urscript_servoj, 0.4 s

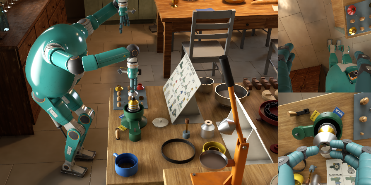R joints 111 73 -70 82 94 -99 -65, 579 -322 951, 1 -8 -100, -17 98 -8, 20, tips 0 -20 129, 12 18 131, -12 18 131. L joints 124 82 -51 115 -55 115 -17, 375 229 1114, 0 0 -100, 0 -100 0, 126, tips 0 75 145, 12 -74 147, -12 -74 147. Torso joints 388. Base. Camera 997 -1829 1871, -21 83 -51, 97 24 -2
servoj([1.9332, 1.2736, -1.2292, 1.4379, 1.6459, -1.7342, -1.1321]) # right
rq_move(214) # right
set_thumb([0.000, -0.020, 0.129]) # right
set_index([0.012, 0.018, 0.131]) # right
set_middle([-0.012, 0.018, 0.131]) # right
servoj([2.1673, 1.4315, -0.8841, 2.0007, -0.9638, 2.0102, -0.3033]) # left
rq_move(0) # left
set_thumb([0.000, 0.075, 0.145]) # left
set_index([0.012, -0.074, 0.147]) # left
set_middle([-0.012, -0.074, 0.147]) # left
set_torso([0.388])
set_base([0.000, 0.000, 0.0000])

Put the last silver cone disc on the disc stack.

servoj([1.8505, 1.2676, -1.2371, 1.4690, 1.6101, -1.6528, -1.1139]) # right
rq_move(244) # right
set_thumb([0.000, -0.014, 0.127]) # right
set_index([0.012, 0.013, 0.129]) # right
set_middle([-0.012, 0.013, 0.129]) # right
set_base([0.000, 0.000, -0.0001])
